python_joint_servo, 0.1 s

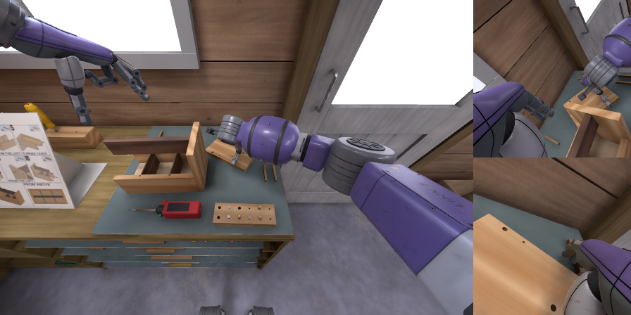R joints 91 11 -85 73 31 -87 97, 601 -22 26, 0 0 -100, 86 -51 0, 96, tips 15 -36 107, 21 130 107, 4 130 108, -12 131 105. L joints 105 72 -50 118 95 -82 12, 443 241 335, 0 0 -100, -82 58 0, 96, tips 15 12 123, 24 -102 126, 6 -106 125, -10 -41 66. Torso joints 442. Base. Head 1 49. Camera 160 1 502, 66 1 -75, 1 -100 0
right.servo_j([1.594, 0.190, -1.488, 1.280, 0.537, -1.518, 1.687])
right.gripper.move(0.096)
right.move_thumb(0.015, -0.036, 0.107)
right.move_index(0.021, 0.130, 0.107)
right.move_middle(0.004, 0.130, 0.108)
right.move_ring(-0.012, 0.131, 0.105)
left.servo_j([1.839, 1.258, -0.869, 2.066, 1.660, -1.438, 0.207])
left.gripper.move(0.096)
left.move_thumb(0.015, 0.012, 0.123)
left.move_index(0.024, -0.102, 0.126)
left.move_middle(0.006, -0.106, 0.125)
left.move_ring(-0.010, -0.041, 0.066)
torso.move(0.442)
base.move(0.000, 0.000, 0.000)
head.move(0.010, 0.855)

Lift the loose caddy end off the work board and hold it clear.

right.servo_j([1.578, 0.184, -1.494, 1.260, 0.524, -1.497, 1.691])
right.move_thumb(0.015, -0.036, 0.106)
left.move_index(0.024, -0.106, 0.124)
